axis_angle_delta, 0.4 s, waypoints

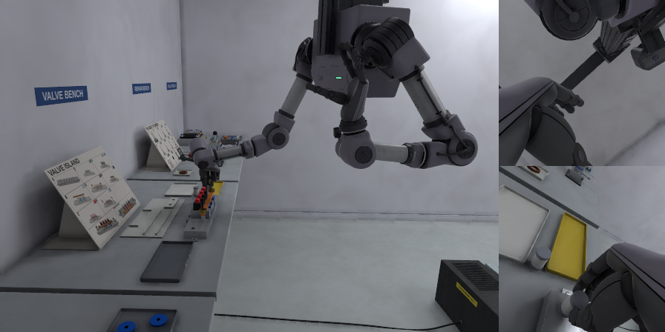R 422 -437 73, 1 0 -100, -56 -83 0, 16, tips 13 31 125, 22 63 126, 5 60 125, -12 42 56, -28 40 51. L 244 278 573, 76 -17 62, 61 -13 -78, 96, tips 15 12 123, 26 -105 124, 5 -106 125, -16 -106 122, -40 -102 103. Base. Camera 659 1066 545, -27 -93 -24, -96 27 1

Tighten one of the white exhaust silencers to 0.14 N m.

right position: 0.3 0.0 0.2; rotation: -0.01 0.01 -1.00 45.9; gripper: 0.1; thumb: 0.6 1.7 -0.5; index: -0.1 -1.1 -0.3; middle: 0.0 -0.6 -0.2; ring: 0.0 0.1 0.0; little: 0.0 0.0 0.0
left position: 0.1 0.0 0.0; rotation: -0.37 -0.78 -0.50 0.1; thumb: 0.0 0.0 0.0; index: 0.0 0.0 0.0; middle: 0.0 0.0 0.0
base: 0.0 0.0 0.0
